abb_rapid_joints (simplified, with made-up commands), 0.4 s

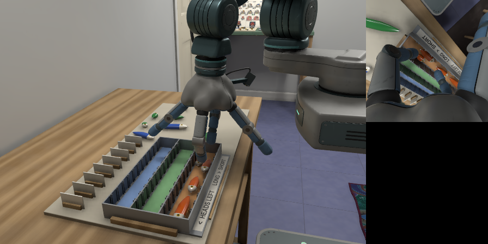R joints 22 -88 21 122 3 36 -24, 361 235 67, 5 -1 -100, 3 100 -1, 58, tips 0 -39 158, 123 0 139, 0 38 157, -123 0 139. Torso joints 572. Base. Camera 235 796 370, 28 -88 -39, -96 -29 -4
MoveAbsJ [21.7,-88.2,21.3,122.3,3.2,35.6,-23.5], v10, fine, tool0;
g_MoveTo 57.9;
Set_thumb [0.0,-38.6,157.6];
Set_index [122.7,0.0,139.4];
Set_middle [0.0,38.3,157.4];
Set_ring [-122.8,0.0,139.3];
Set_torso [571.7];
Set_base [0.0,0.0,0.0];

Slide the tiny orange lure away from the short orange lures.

MoveAbsJ [19.3,-85.8,22.8,119.1,5.4,40.6,-26.1], v40, fine, tool0;
g_MoveTo 42.7;
Set_thumb [0.0,-30.5,157.6];
Set_index [124.0,0.0,137.8];
Set_middle [0.0,30.4,157.4];
Set_ring [-124.2,0.0,137.6];
